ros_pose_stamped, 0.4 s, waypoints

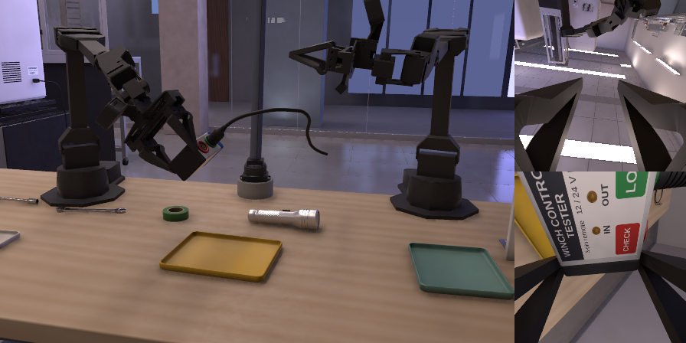R 424 -103 197, 31 63 -71, 28 65 70, 65. L 391 108 389, -17 -98 12, 98 -18 -6, 36. Camera 1285 108 395, -97 -8 -25, -8 100 1
right_pose: {position: {x: 0.4238, y: -0.1028, z: 0.1968}, orientation: {x: 0.194, y: 0.905, z: 0.368, w: 0.091}}
right_gripper: {position: 0.0648}
left_pose: {position: {x: 0.3906, y: 0.1084, z: 0.3892}, orientation: {x: 0.494, y: 0.442, z: -0.587, w: 0.464}}
left_gripper: {position: 0.0357}

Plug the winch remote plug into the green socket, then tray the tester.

right_pose: {position: {x: 0.4422, y: -0.0813, z: 0.1668}, orientation: {x: 0.194, y: 0.948, z: 0.232, w: 0.103}}
right_gripper: {position: 0.0591}
left_pose: {position: {x: 0.3905, y: 0.1104, z: 0.3912}, orientation: {x: 0.498, y: 0.443, z: -0.585, w: 0.462}}
left_gripper: {position: 0.0356}
